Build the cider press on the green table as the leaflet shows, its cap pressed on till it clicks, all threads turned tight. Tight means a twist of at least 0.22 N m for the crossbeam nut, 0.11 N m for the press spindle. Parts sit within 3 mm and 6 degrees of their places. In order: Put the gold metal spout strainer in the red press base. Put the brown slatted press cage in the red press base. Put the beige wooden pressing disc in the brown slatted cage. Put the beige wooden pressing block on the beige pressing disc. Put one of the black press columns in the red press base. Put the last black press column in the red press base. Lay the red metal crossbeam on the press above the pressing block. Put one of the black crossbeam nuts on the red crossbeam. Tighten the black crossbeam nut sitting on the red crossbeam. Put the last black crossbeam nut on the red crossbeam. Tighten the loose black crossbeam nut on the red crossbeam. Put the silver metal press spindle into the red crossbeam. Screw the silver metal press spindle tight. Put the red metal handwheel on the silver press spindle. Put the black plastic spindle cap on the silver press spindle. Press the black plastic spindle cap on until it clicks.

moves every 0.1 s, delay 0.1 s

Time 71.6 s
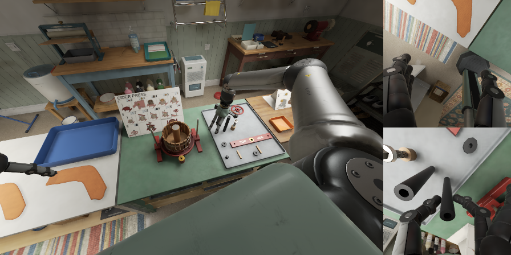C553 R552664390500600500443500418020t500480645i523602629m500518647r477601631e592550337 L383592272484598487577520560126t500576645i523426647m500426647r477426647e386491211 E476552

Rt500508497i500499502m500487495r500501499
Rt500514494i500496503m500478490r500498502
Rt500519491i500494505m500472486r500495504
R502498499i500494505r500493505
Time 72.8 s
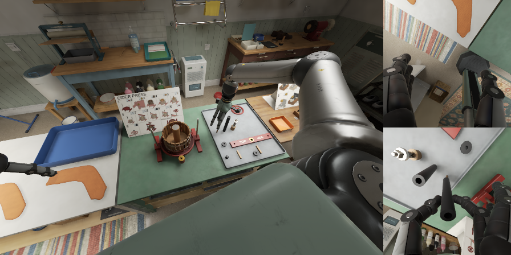C552 R552653390500600500443500418014t500483644i523585641m500515646r477584643e596545336 L383592272484598487577520560126t500576645i523426647m500426647r477426647e386491211 E476552

Rr500498501
R501498499r500496502
R498485499
R494471499e481486507
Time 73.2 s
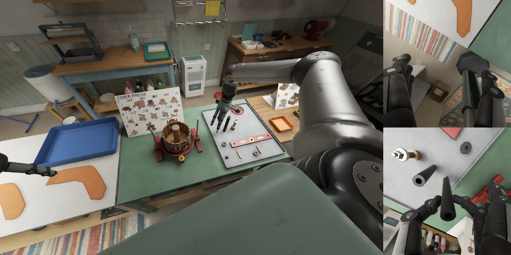C553 R551652390500600500443500418014t500483644i523578645m500515646r477580644e596544335 L383592272484598487577521560126t500576645i523426647m500426647r477426647e386491211 E476552

R489461499e479479507
R483457498
R475461498
R466469497499500500500
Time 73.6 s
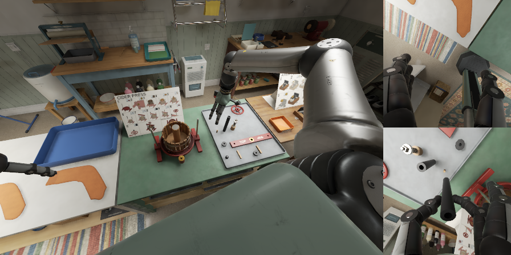C552 R546637390500600500443500418014t500483644i523578645m500515646r477579645e595536335 L383592272484598487577520560126t500576645i523426647m500426647r477426647e385491211 E476552

R456477496
R448481495
R444483492499500500500e437489513
R443483489e433484509
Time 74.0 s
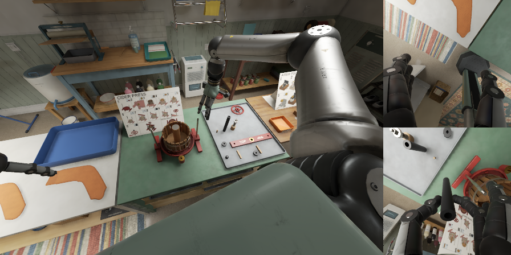C553 R526625389500600500443500418014t500483644i523578645m500515646r477579645e583531339 L383592272484598487577521560126t500576645i523426647m500426647r477426647e386490211 E476552

R444482487e434486505
R444482484499499501500e432487501
R446483482e432489497
R447482480e432492494
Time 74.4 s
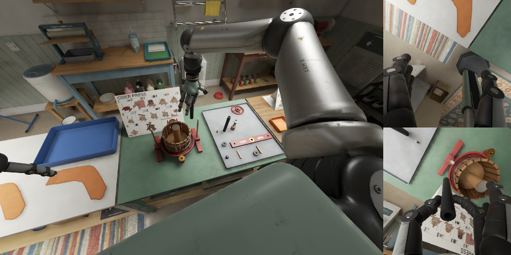C552 R497616383499600498443498418014t500483644i523578645m500515646r477579645e558522340 L383592272484598487577521560126t500576645i523426647m500426647r477426647e386490211 E476552

R447483477e431491489
R448482475e431492485
R449482473499500500500
R450484471
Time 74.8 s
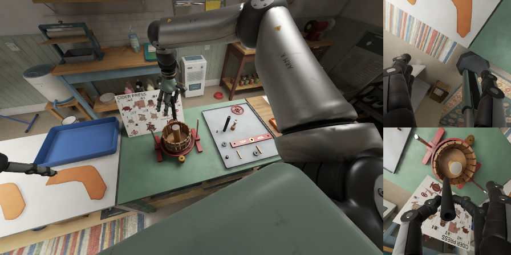C553 R473608374500600498443498418014t500483644i523578645m500515646r477579645e538516335 L383592272484598487577521560126t500576645i523426647m500426647r477426647e386490211 E476552

R453488469e433499473
R455491467
R466494472500501500500
R477499478
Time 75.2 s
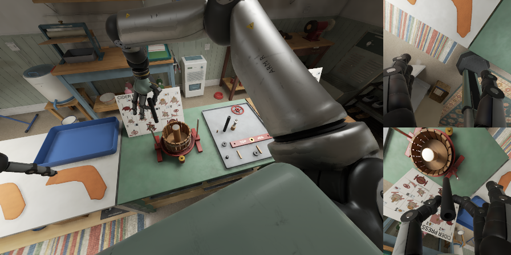C552 R450602361500600497444498418014t500483644i523578645m500515646r477579645e521513327 L383592272484598487577521560126t500576645i523426647m500426647r477426647e387490212 E476552

R492501488
R502503495
hold
R507503498499500500500
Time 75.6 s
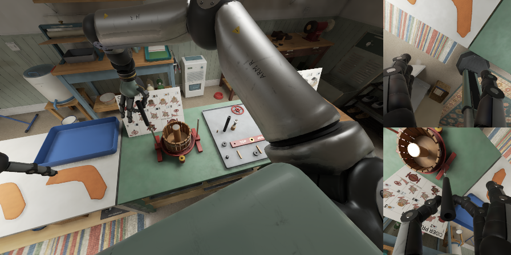C552 R445601357500600497443498418014t500483644i523578645m500515646r477579645e518514326 L383592272484598487577521560126t500576645i523426647m500426647r477426647e387490212 E476552

hold
hold
R510504495
R514506492500501500500
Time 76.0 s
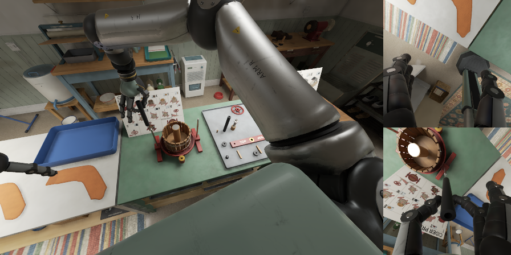C552 R445601357499600497443497418014t500483644i523578645m500515646r477579645e519514326 L383592272484598487577520560126t500576645i523426647m500426647r477426647e387490212 E476552

R514508493
R511509496
R507509497
R504509497
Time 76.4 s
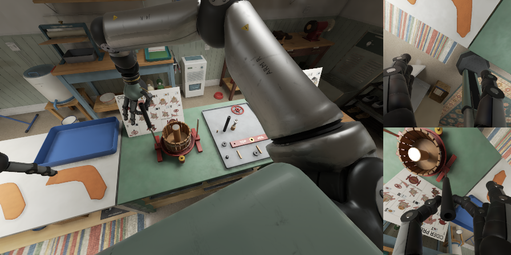C552 R448603356499600497443497418014t500483644i523578645m500515646r477579645e523514329 L383592272484598487577521560126t500576645i523426647m500426647r477426647e386490212 E476552

hold
R504503498500500500500
hold
hold
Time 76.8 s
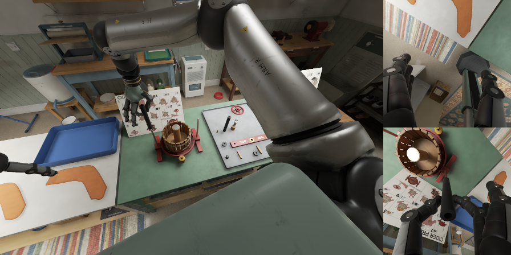C552 R448605355499600497443497418014t500483644i523578645m500515646r477579645e523515329 L383592272485598487577520560126t500576645i523426647m500426647r477426647e387490212 E476552

R505502498
R505503498
R504504498
R504505498
